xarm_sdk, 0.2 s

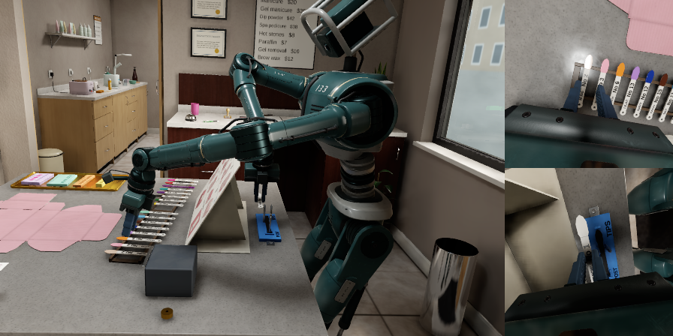R 274 -26 99, -1 -19 -98, -100 0 1, 12. L 646 209 84, 27 -3 -96, -9 -100 1, 28. Base. Camera 375 1177 547, -6 -96 -28, -100 4 5
right.set_servo_cartesian([274.4, -26.0, 98.8, 179.6, -10.7, -90.2])
right.set_gripper_position(96)
left.set_servo_cartesian([645.9, 209.0, 84.2, 179.4, -15.7, -5.1])
left.set_gripper_position(216)
base.move(0.0, 0.0, 0.0)

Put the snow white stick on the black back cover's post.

right.set_servo_cartesian([274.4, -26.0, 93.8, 179.6, -10.8, -90.2])
right.set_gripper_position(0)
base.move(-0.1, 0.0, 0.0)
